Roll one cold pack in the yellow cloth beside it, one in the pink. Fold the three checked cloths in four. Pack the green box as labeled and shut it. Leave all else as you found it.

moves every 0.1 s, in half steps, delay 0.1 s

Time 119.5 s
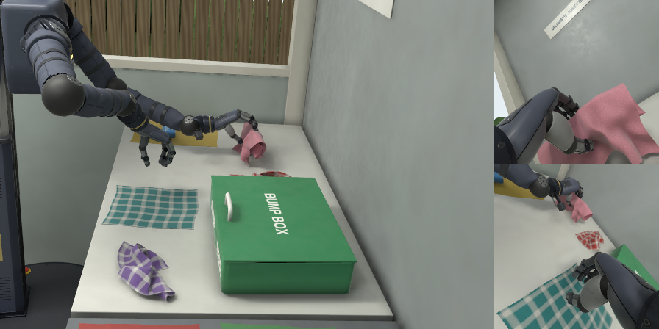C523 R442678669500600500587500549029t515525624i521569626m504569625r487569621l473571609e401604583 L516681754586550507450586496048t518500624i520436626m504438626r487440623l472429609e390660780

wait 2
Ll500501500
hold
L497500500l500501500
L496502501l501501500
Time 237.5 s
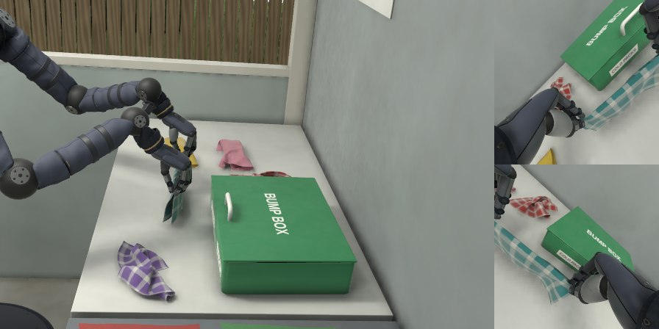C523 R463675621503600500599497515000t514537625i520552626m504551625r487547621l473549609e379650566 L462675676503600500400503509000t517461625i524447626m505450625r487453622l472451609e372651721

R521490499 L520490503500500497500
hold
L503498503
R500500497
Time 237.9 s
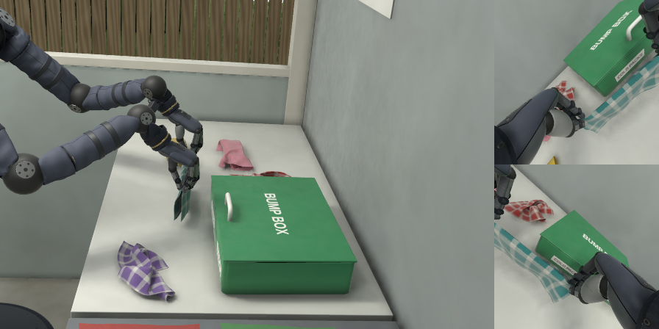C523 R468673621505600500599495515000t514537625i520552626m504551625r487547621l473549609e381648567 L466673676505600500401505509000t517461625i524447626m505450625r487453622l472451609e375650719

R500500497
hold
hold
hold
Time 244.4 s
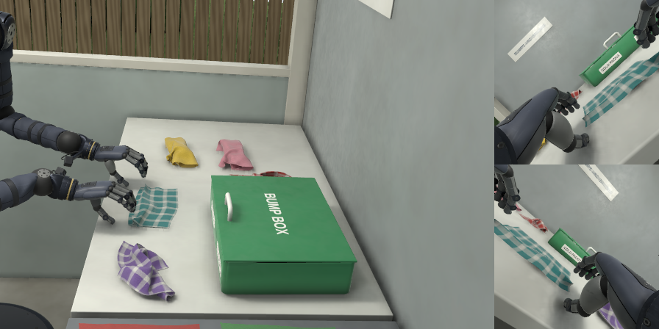C523 R426696618561579502578439514055t515511624i521581625m504580625r487581621l473583609e324671554 L425696675561579501421561511053t515488624i521420626m504420626r487419622l472417609e309670721

R504476487503498514500 L508474497503526517500t500498500
R504474482501498516500 L510472493503528520500
R506470475501498516500 L511470489503528520500
R506470469501498516500t500501500 L511468486501528518500
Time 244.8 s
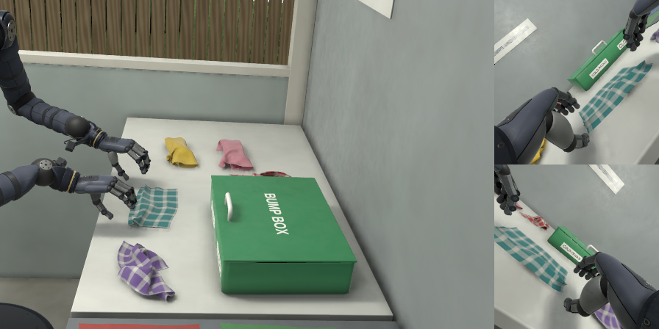C523 R426691615553585503584448515053t515512624i521581625m504581625r487581621l473583609e327669549 L426691674550586492418550527052t515487624i521420626m504420626r487419622l472417609e321663738

R507470465503498514500 L513470484501528518500
R504472465503498514500 L516474484501528521500
R506474466501498516500 L516478484501528521500
R506476466500498514500 L516484484501528518500
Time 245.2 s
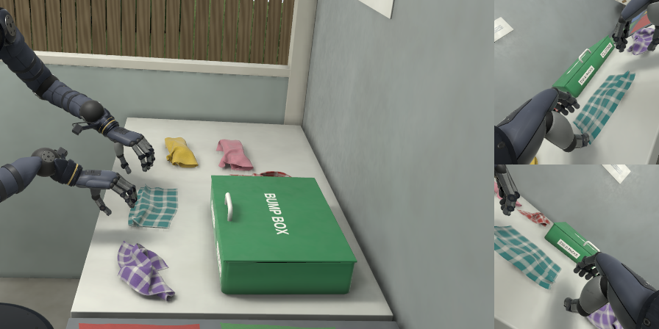C523 R427685608543590506589457515053t515513624i521581625m504581625r487581621l473583609e332665541 L428685670535592485419538545052t515487624i521420626m504420626r487419622l472417609e338651749

R507480467500498514500 L514490483504528516500
R507482467500500514500 L514494483506528511500
R508484469500502514500e524474473 L514498480507530507500
R507484470499504513500e523476477 L516500479508530506500
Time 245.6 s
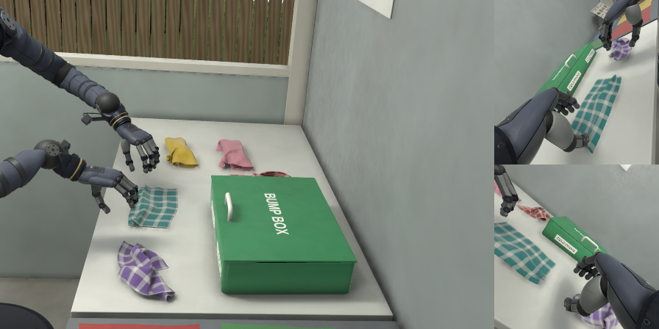C523 R428681601533594506593466516053t515513624i521581625m504581625r487581621l473583609e337659534 L431683666522596483427528562052t515487624i521420626m504420626r487419622l472417609e352641753

R510484470499504513500 L514500477508532506500
R510486467499502513500 L514500477508532506500
R511486466499502513500 L517502477510530507500
R513486467499504513500 L517502475511530506500
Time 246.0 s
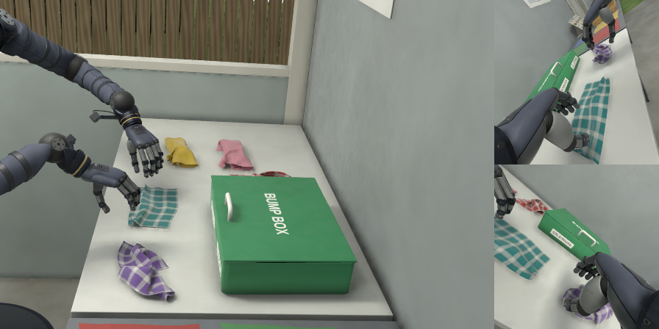C523 R430678595524597504596475514053t515513624i521581625m504581625r487581621l473583609e342654530 L434684662515598486442520579052t515487624i521420626m504420626r487419622l472417609e363634751

R514488466499504513500 L518504473510532504500e549480470
R516488465497502514500 L517506475508532506500
R516490465497502514500 L518508473508530506500
R517490466499504513500 L518510470510530504500
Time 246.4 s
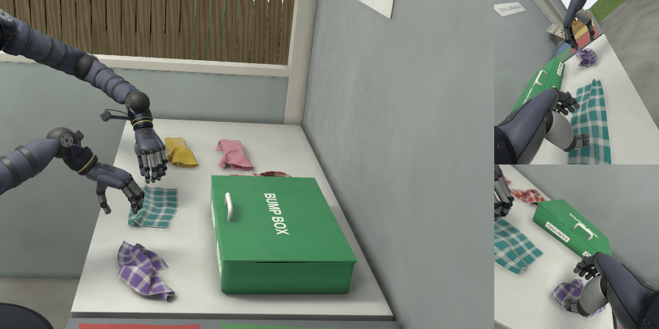C523 R433676587515599502598485512053t515513624i521581625m504581625r487581621l473583609e346650526 L438685657508599490462512592052t515487624i521420626m504420626r487419622l472417609e373631745

R517492463497504511500 L518512470510530504500
R517492463499502513500 L518512470508530506500
R516494465499502513500 L518516470508530506500
R516494467499504510500 L518516473510526504500
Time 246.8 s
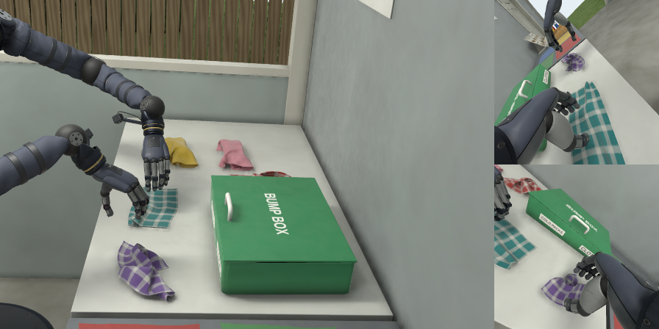C523 R436674580505600501599494510053t515513624i521581625m504581625r487581621l473583609e350646524 L441688651502600496483505598052t515487624i521420626m504420626r487419622l472417609e382631733

R513496476499502507500 L513514479508520503500
R508498483500502506500 L508508486504514501500
R503500492 L504506493501508501500
R500498497499500501500
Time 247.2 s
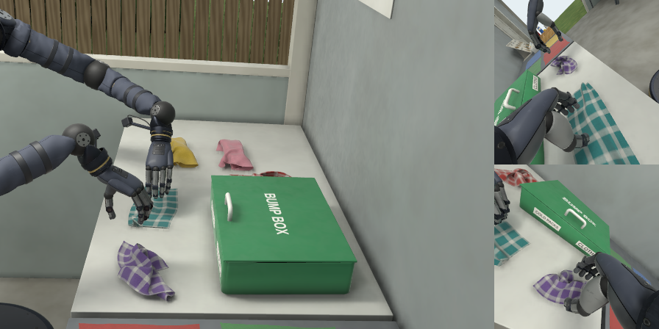C523 R438674575500600501600500508053t515513624i521581625m504581625r487581621l473583609e352644523 L444691647500600500497500600052t515487624i521420626m504420626r487419622l472417609e388631723

hold
hold
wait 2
L501506501
L503512503
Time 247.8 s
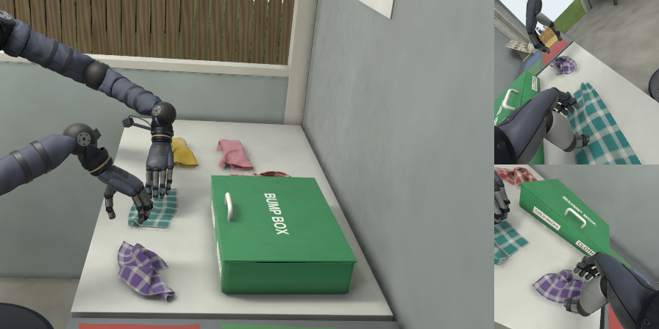C523 R438673574500600500600500508053t515513624i521581625m504581625r487581621l473583609e352643523 L444691647500600500497500600052t515487624i521420626m504420626r487419622l472417609e388631722

L504520501500498500500
L506526503
L506528503500498500500
L506524503
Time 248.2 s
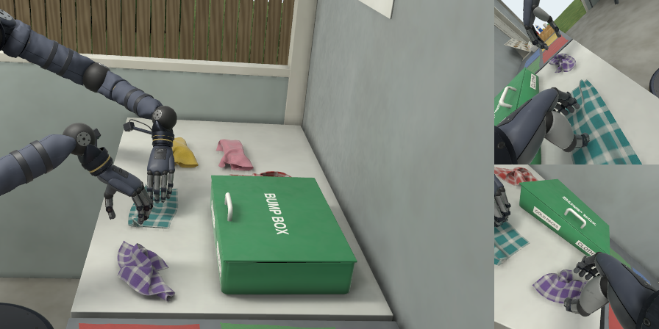C523 R438673575500600500600500508053t515513624i521581625m504581625r487581621l473583609e352643523 L445695647500600500496500600052t515487624i521420626m504420626r487419622l472417609e388632721

L503520500
L500518500
L500514500
L500510500
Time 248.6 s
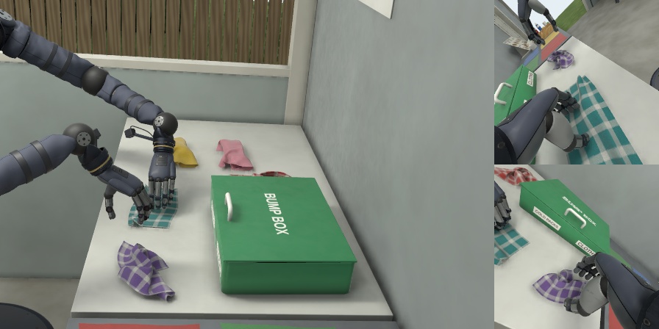C523 R438673575500600500600500508053t515513624i521581625m504581625r487581621l473583609e352643523 L446699647500600500496500600052t515487624i521420626m504420626r487419622l472417609e387634719

L500508500
L500506500
hold
L499502501
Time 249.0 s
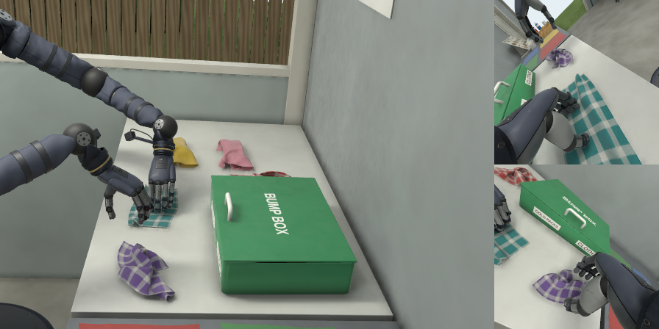C523 R438673575500600500600500508053t515513624i521581625m504581625r487581621l473583609e352643523 L446701647500600500495500600052t515487624i521420626m504420625r487419622l472417609e387635718

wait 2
L500502500t500496500i500504500m500504500r500504500l500504500
L500502497t500495500i500505500m500505500r500505500l500505500
Li500505500m500505500r500505500l500505500
L500502497t500496500i500505500m500505500r500505500l500505500
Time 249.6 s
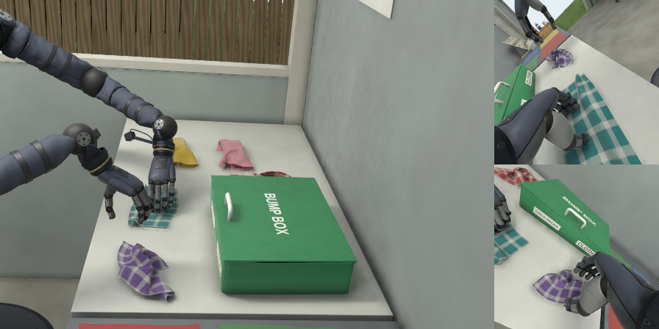C523 R438673575500600500600500508053t515513624i521581625m504581625r487581621l473583609e352643523 L446701647500600500495500600047t515484624i521422626m504422625r487422622l473420609e387635718

L500502497t500496500i500506500m500505500r500505500l500505500
L500502497m500505500r500505500l500505500
L500502497t499496500i500506500m500505500r500505500l500505500
L500502497t499496500i500506500m500505500r500505500l500505500
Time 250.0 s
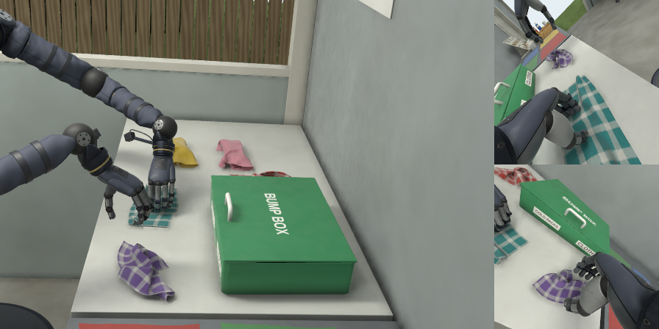C523 R438673575500600500600500508053t515513624i521581625m504581625r487581621l473583609e352643523 L446701646500600500495500600037t516480624i521428626m504428625r487428622l473426609e387635717

L501502496i500506500m500505500r500505500l500505500
Lt500496500i500506500m500505500r500505500l500505500
L500502497t500496500i500506500m500505500r500505500l500505500
Lt500495500i500506500m500505500r500505500l500505500
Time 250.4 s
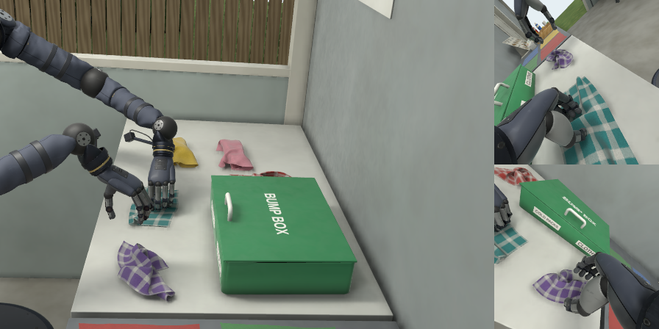C523 R438673574500600500600500508053t515513624i521581625m504581625r487581621l473583609e352643523 L446701645500600500496500600027t515476624i521434626m504434625r487434622l473432609e387635717

L500502497t500495500i500507500m500505500r500505500l500505500
Lt500495500i500507500m500505500r500505500l500505500
L500502497t500495500i500507499m500505500r500505500l500505500
L501502499t500495500i500507499m500505500r500505500l500505500
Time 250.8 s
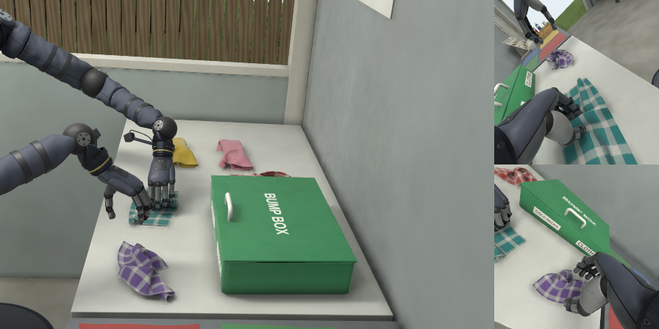C523 R438673575500600500600500508053t515513624i521581625m504581625r487581621l473583609e352643523 L446701645500600500496500600015t515471624i521441626m504440625r487440622l473438609e388636716

L501502499t500495500i500507499m500505500r500505500l500505500
L500502497t500494500i500505500m500505500r500506500l500505500
L500502497t500493499i500505499m500505500r500506500l500505500
L500502497t500492499i500505499m500505500r500506500l500505500
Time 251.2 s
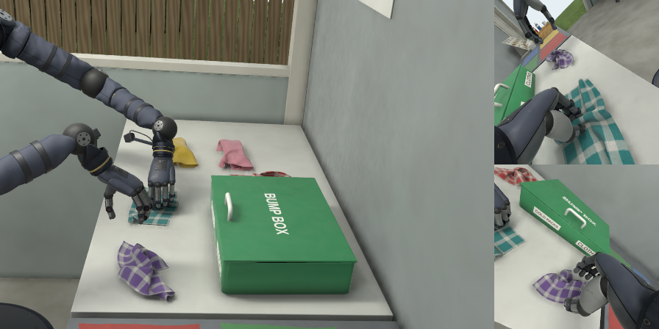C523 R438673575500600500600500508053t515513624i521581625m504581625r487581621l473583609e352643523 L446701644500600500496500600006t515468625i521448626m504446625r487447622l473445609e388636716

L500502497t501497499m500506500l500505500
L501504496t501493498i499502499m500501499
L501504496t502487497i499505498m501502498
L500504497t502483496i499506498m501502498
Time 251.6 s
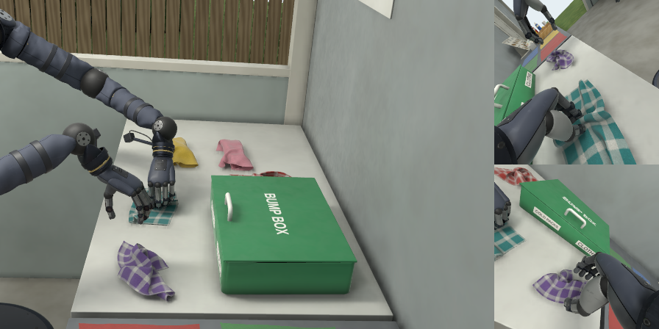C523 R438673575500600500600500508053t515513624i521581625m504581625r487581621l473583609e352643523 L446701643500600500496500600004t514469626i521451625m504450626r487452622l472450609e388635715

L499504496
L499504493
hold
L500504494
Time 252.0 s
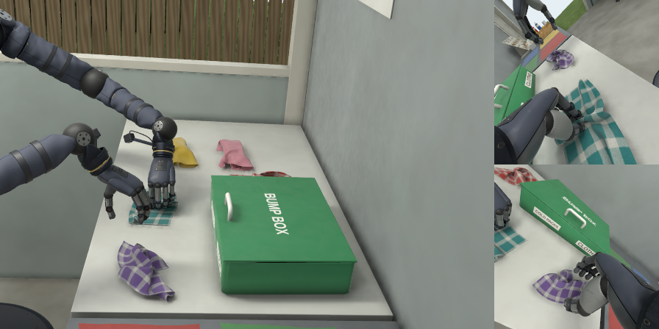C523 R438673575500600500600500508053t515513624i521581625m504581625r487581621l473583609e352643523 L446701643500600501495499600001t514467625i521451625m505449625r487452622l473451609e388635715

L500504494
hold
L499504496
L499504496
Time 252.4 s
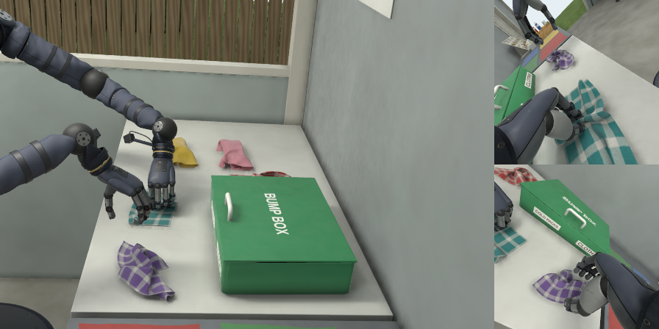C523 R438673575500600500600500508053t515513624i521581625m504581625r487581621l473583609e352643523 L446701642500600501495499600001t514467625i521451625m505449625r487452622l473451609e388635714

hold
hold
hold
L500500500t503480494i499508497m500505498
L500496500t503474490i499512495m500507497e504492504
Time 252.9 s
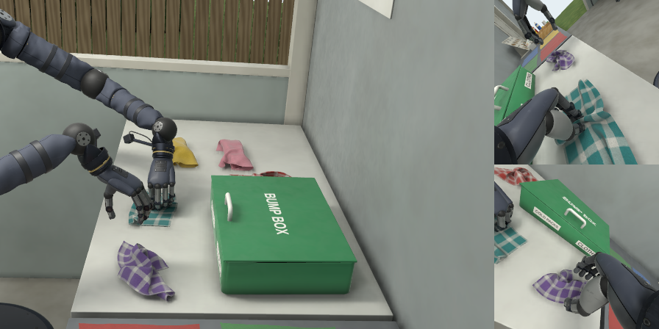C523 R438673575500600500600500508053t515513624i521581625m504581625r487581621l473583609e352643523 L446701642500600501495499600001t514467625i521451625m505449625r487452622l473451609e388635714

L500490500t503474490
L499484499t503473490i498512495m500507497
L500478500
R499500501 L500474500
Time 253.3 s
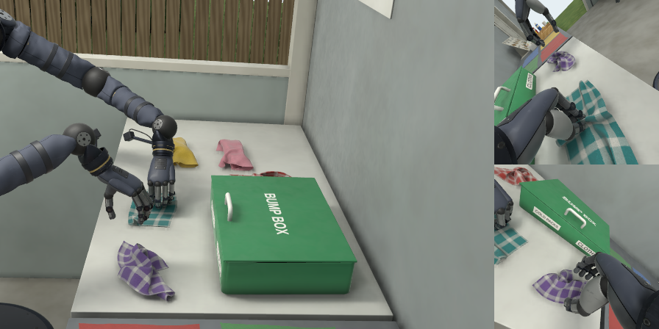C523 R438673575500600500600500508053t515513624i521581625m504581625r487581621l473583609e352644523 L446699642500600500496499600000t515466625i525453625m504449626r487452622l473451609e389634715

L500470503m501508496
L500470503500498500500
L500468503
L499466501500496500500
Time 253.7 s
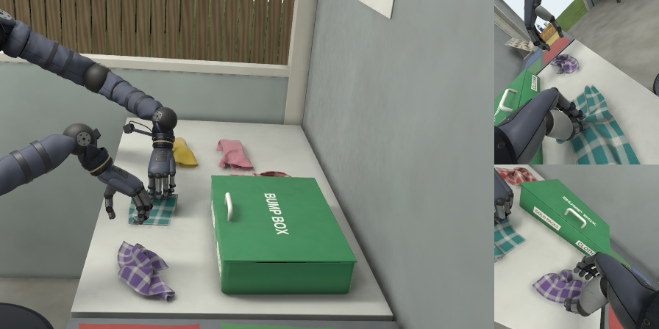C523 R438673575500600500600500508053t515513624i521581625m504581625r487581621l473583609e352644523 L446693642500600501495499600000t515466625i525453625m504449626r487452622l473451609e389632717

L500462503500496500500
L499460504500496500500
L499458504500496500500
L499458504500496500500
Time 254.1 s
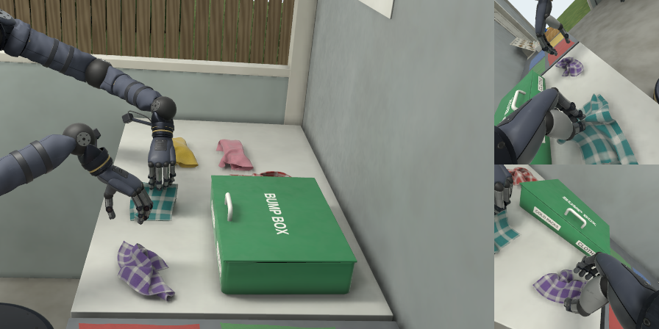C523 R438673575500600500600500508053t515513624i521581625m504581625r487581621l473583609e352644523 L446684643500600500492500600000t515466625i525453625m504449626r487452622l473451609e390629720

L499458504499496501500
L497460503499496501500e504476516
L499466504e504478513
L500474503500498500500
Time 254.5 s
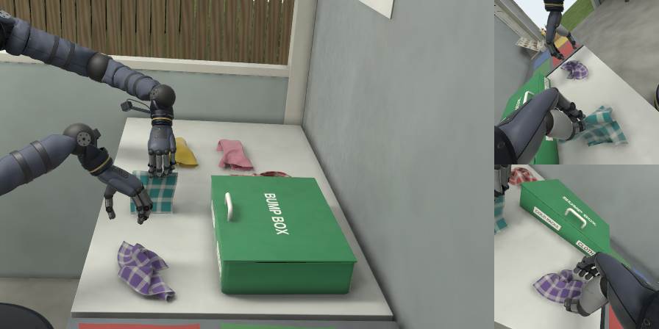C523 R438673575500600500600500508053t515513624i521581625m504581625r487581621l473583609e352644523 L446676643500600500489500599000t515466625i525453625m504449626r487452622l473451609e390625724

hold
L500496500
hold
hold
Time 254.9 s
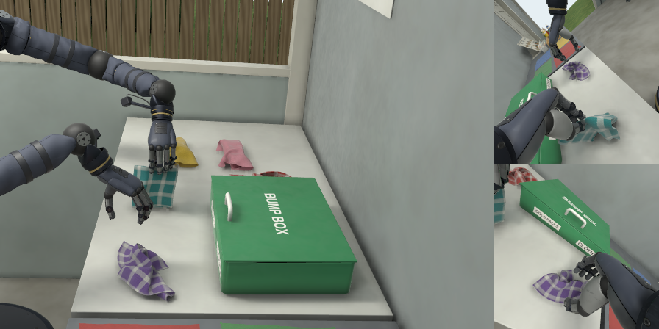C523 R438673575500600500600500508053t515513624i521581625m504581625r487581621l473583609e352644523 L445673644500600500488500599000t515466625i525453625m504449626r487452622l473451609e391623725

hold
hold
hold
hold
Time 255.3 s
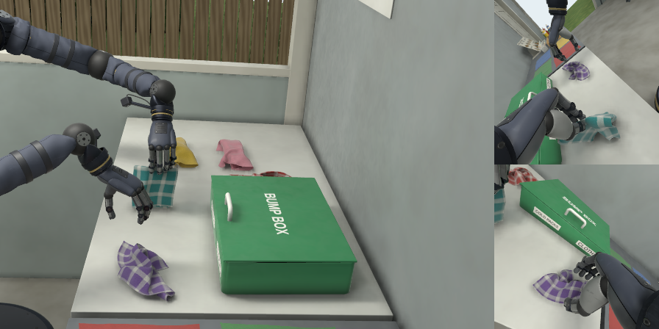C523 R438673575500600500600500508053t515513624i521581625m504581625r487581621l473583609e352644523 L446673644500600500488500599000t515466625i525453625m504449626r487452622l473451609e391623725

hold
hold
hold
hold
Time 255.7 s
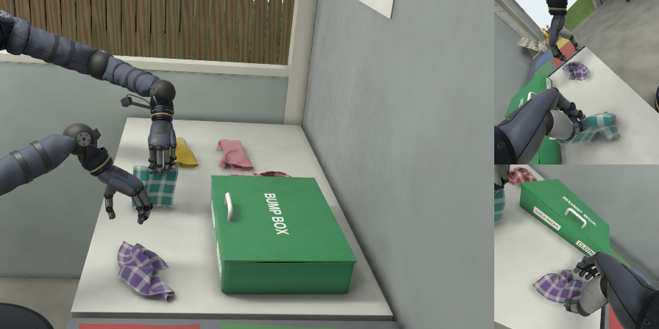C523 R438673575500600500600500508053t515513624i521581625m504581625r487581621l473583609e352644523 L445673644500600500488500599000t515466625i525453625m504449626r487452622l473451609e391623725

hold
hold
hold
hold
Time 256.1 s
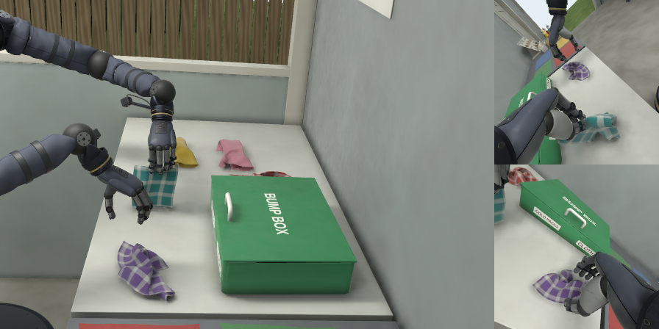C523 R438673575500600500600500508053t515513624i521581625m504581625r487581621l473583609e352644523 L445673644500600500488500599000t515466625i525453625m504449626r487452622l473451609e391623725

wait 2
L499498501
L497494508
L494490520
L492484534
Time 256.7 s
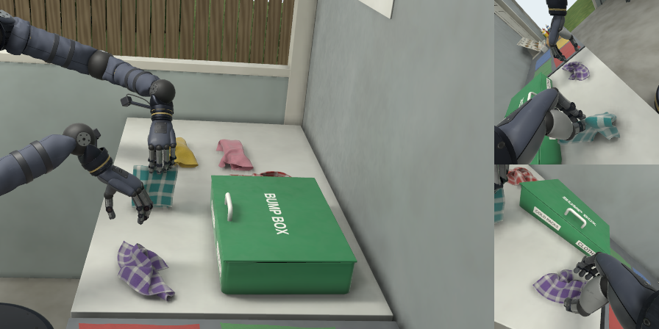C523 R438673575500600500600500508053t515513624i521581625m504581625r487581621l473583609e352644523 L445673644500600500488500599000t515466625i525453625m504449626r487452622l473451609e391623725

L489480545
L486480554
L483482557
L482488558
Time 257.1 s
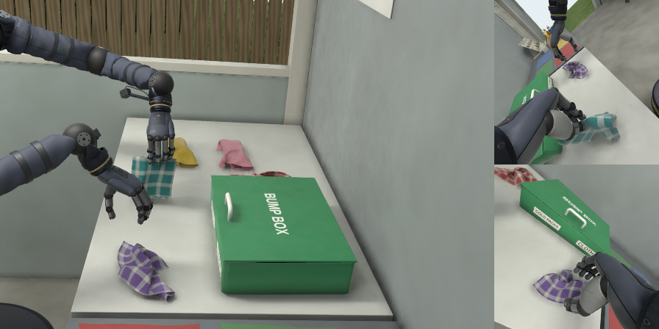C523 R438673575500600500600500508053t515513624i521581625m504581625r487581621l473583609e352644523 L443669653500600500488500599000t515466625i525453625m504449626r487452622l473451609e387621733

L480492557
L480498557
L479500558
L476500558e465490544
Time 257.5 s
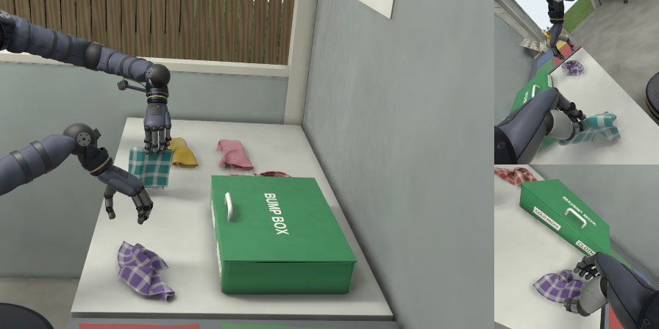C523 R438673575500600500600500508053t515513624i521581625m504581625r487581621l473583609e352644523 L439667665500600500488500599000t515466625i525453625m504449626r487452622l473451609e381620743

L475498557500502500500e466486542
L475498557
L475500557
L473500558501502501500
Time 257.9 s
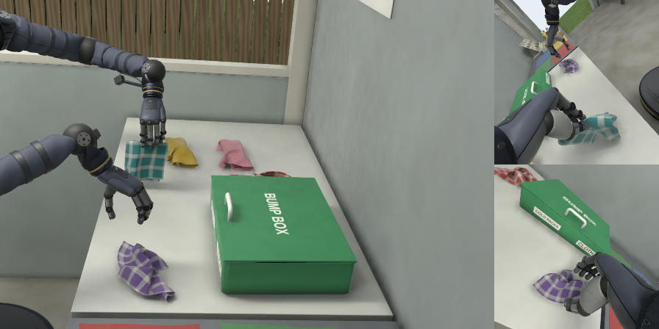C523 R438673575500600500600500508053t515513624i521581625m504581625r487581621l473583609e352644523 L434667678500600500489500599000t515466625i525453625m504449626r487452622l473451609e373618752

L473500558
L473498558
L473498558
L473500558500502500500
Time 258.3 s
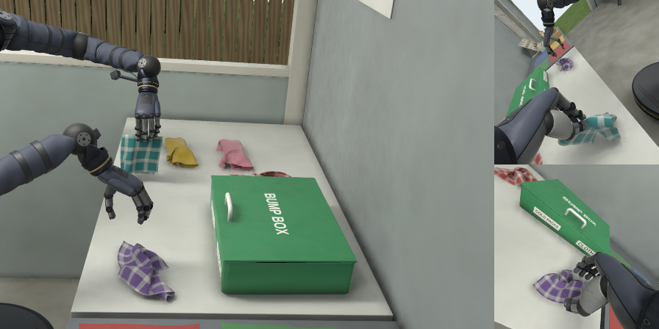C523 R438673575500600500600500508053t515513624i521581625m504581625r487581621l473583609e352644523 L428667690500600500490500599000t515466625i525453625m504449626r487452622l473451609e364616759

L473502558
L476500558
L476500558
L476498558
